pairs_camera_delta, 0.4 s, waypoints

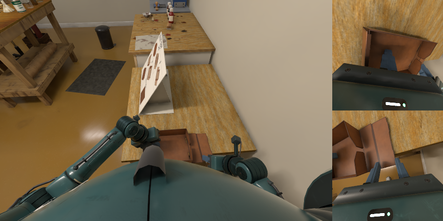R 187 203 595, -25 16 95, 97 11 24, 42. L -41 156 637, 43 48 76, 90 -34 -29, 0. Base. Head -5 50. Camera 605, 0 -64 -77

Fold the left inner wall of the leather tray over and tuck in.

R: position x=-13 y=-11 z=-13 rotation rx=+0.1 ry=+1.6 rz=-1.9 grip=-2 | L: position x=+1 y=+8 z=+10 rotation rx=+0.0 ry=-0.4 rz=+0.2 | base forward=+0 left=+0 turn_left=+0.0
